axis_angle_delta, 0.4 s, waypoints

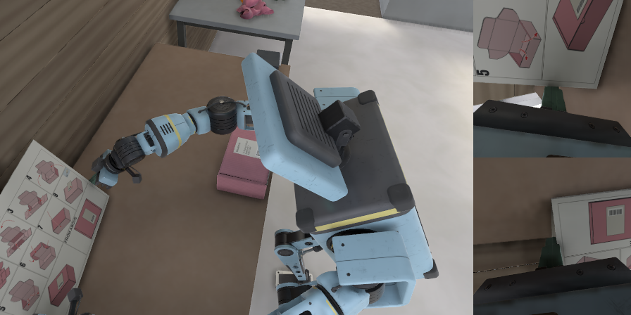R 821 -87 843, 69 9 -72, -13 99 -1, 0. L 836 349 843, 80 -16 -58, -56 13 -82, 0. Base. Camera 396 541 1762, -3 -64 -77, -100 -2 6

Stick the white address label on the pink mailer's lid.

right position: -3.9 -3.4 0.1; rotation: 0.14 -0.05 -0.99 2.1
left position: -2.0 -4.5 0.0; rotation: -0.08 0.00 -1.00 3.4
